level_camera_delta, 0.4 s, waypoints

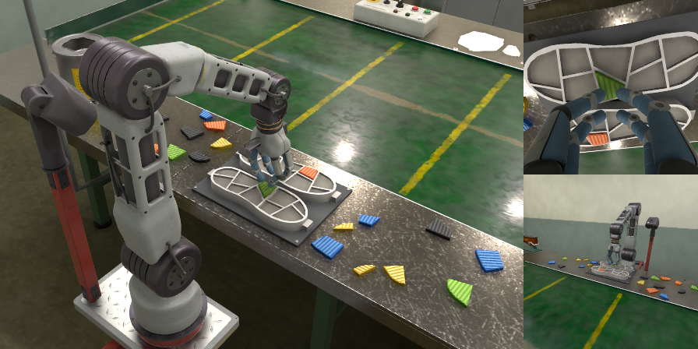R 37 813 1016, 6 100 6, -71 0 70, 14, tips 18 -15 147, 18 16 147, -18 16 147, -18 -15 147. Camera 879, 1 62 78, 100 -2 0

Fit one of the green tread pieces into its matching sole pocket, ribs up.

R500500500504500496486t500509496i500486495m500487495r500514495
